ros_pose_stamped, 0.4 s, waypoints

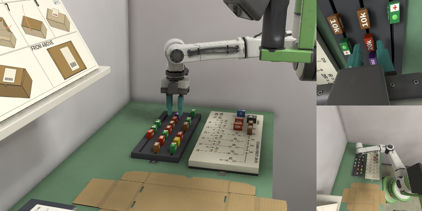R 765 -368 40, -1 0 -100, 100 0 -1, 29. Base. Camera 440 1061 530, 25 -92 -30, -96 -26 0
pose: {position: {x: 0.7651, y: -0.3681, z: 0.0403}, orientation: {x: -0.707, y: -0.707, z: 0.003, w: 0.001}}
gripper: {position: 0.0286}
base: {forward: 0.0000, left: 0.0000, turn_left: 0.000}

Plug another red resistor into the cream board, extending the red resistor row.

pose: {position: {x: 0.7646, y: -0.3674, z: 0.0139}, orientation: {x: -0.704, y: -0.710, z: 0.003, w: -0.003}}
base: {forward: 0.0001, left: 0.0000, turn_left: 0.000}
